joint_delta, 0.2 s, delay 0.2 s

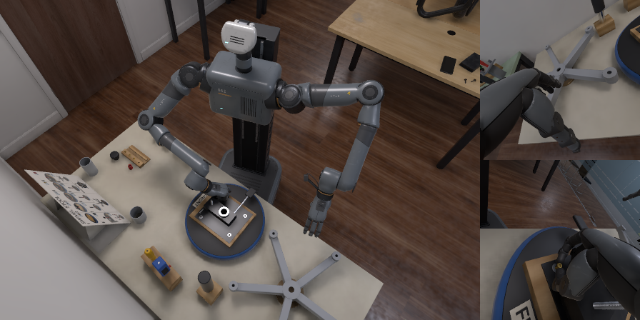R joints 35 43 -64 112 77 -60 -50, 383 -2 76, 0 0 -100, -36 93 0, 1, tips 17 34 107, 25 57 109, 6 44 73, -13 40 65. L joints 63 118 -101 115 -93 14 -166, 420 427 201, -1 0 -100, -100 0 1, 96, tips 17 13 122, 29 -106 123, 6 -107 125, -18 -107 121. Torso joints 612. Base. Camera 1021 329 1516, -50 -18 -84, -33 94 -1

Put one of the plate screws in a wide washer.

R499498499497499502498499t500501500i500499500m500500500r500500500 L500500500500501500499500
